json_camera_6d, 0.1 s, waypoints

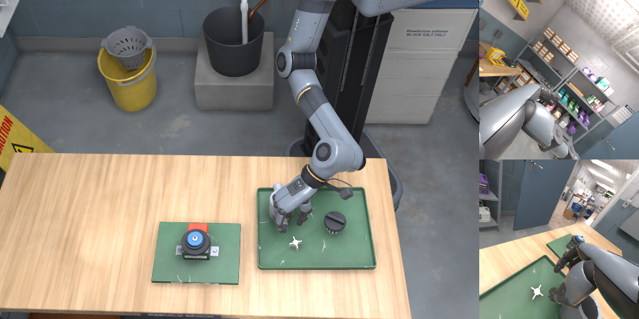R 128 161 1272, 4 70 71, -95 25 -19, 17, tips 17 23 123, 26 70 125, 6 44 75, -13 40 66. L 619 -149 981, -81 54 -21, -57 -65 51, 96, tips 17 13 122, 29 -106 123, 6 -107 125, -18 -107 121. Base. Camera 1222, -2 -58 -81
{"right": {"position": [0.128, 0.161, 1.272], "rotation": [0.314, 0.671, -0.672, -0.949, 0.250, -0.194], "gripper": 0.017, "thumb": [0.017, 0.023, 0.123], "index": [0.026, 0.070, 0.125], "middle": [0.006, 0.044, 0.075], "ring": [-0.013, 0.040, 0.066]}, "left": {"position": [0.619, -0.149, 0.981], "rotation": [-0.137, -0.531, -0.836, -0.566, -0.650, 0.506], "gripper": 0.096, "thumb": [0.017, 0.013, 0.122], "index": [0.029, -0.106, 0.123], "middle": [0.006, -0.107, 0.125], "ring": [-0.018, -0.107, 0.121]}, "base": [0.000, 0.000, 0.000]}

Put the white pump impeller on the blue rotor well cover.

{"right": {"position": [0.137, 0.165, 1.276], "rotation": [0.315, 0.670, -0.673, -0.948, 0.253, -0.192], "gripper": 0.016, "thumb": [0.017, 0.024, 0.123], "index": [0.026, 0.070, 0.125], "middle": [0.006, 0.044, 0.075], "ring": [-0.013, 0.040, 0.066]}, "left": {"position": [0.619, -0.149, 0.982], "rotation": [-0.137, -0.532, -0.836, -0.566, -0.650, 0.507], "gripper": 0.096, "thumb": [0.017, 0.013, 0.122], "index": [0.029, -0.106, 0.124], "middle": [0.006, -0.107, 0.125], "ring": [-0.018, -0.107, 0.121]}, "base": [0.000, 0.000, -0.001]}
